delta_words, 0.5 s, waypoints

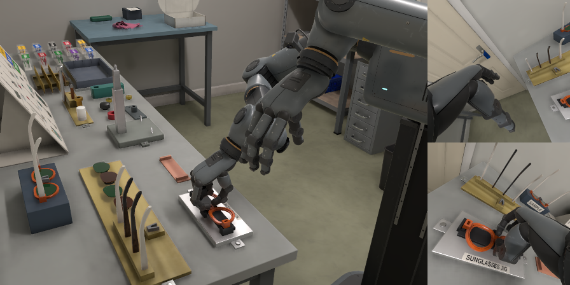R 1 588 809, 1 100 -2, -95 0 -31, 0, tips 17 34 108, 25 55 110, 6 44 64, -13 42 56. L 109 326 616, 0 100 0, 76 0 65, 96, tips 17 13 122, 29 -106 123, 6 -107 125, -18 -107 121. Camera 618, 1 46 89, 100 -2 0

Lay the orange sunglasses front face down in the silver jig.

R down 1 open 1t500499500i500501500m500500500r500500500 L right 0
